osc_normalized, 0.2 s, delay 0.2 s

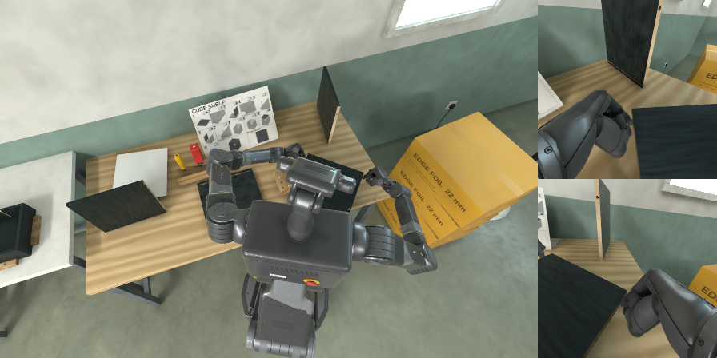R 506 -311 822, 19 54 -82, 98 -4 21, 0, tips 21 44 80, 18 46 124, 6 43 75, -10 40 66, -22 39 60. L 580 -3 823, -1 -63 -78, -100 6 -4, 0, tips 21 -44 80, 17 -52 126, 6 -44 74, -10 -40 67, -22 -39 59. Base. Camera -281 24 2033, 50 10 -86, 16 -99 -2

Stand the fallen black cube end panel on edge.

[0.060, -0.005, 0.169, -0.001, 0.002, 0.014, 1.00, 0.000, 0.000, 0.000, -0.004, 0.006, 0.002, 0.000, 0.000, 0.000, 0.000, 0.000, 0.000, 0.000, 0.000, 0.000, 0.040, 0.001, 0.171, -0.001, -0.002, 0.014, 1.00, 0.000, 0.000, 0.000, 0.000, 0.000, 0.000, 0.000, 0.000, 0.000, 0.000, 0.000, 0.000, 0.000, 0.000, 0.000, 0.000, 0.000, 0.000]
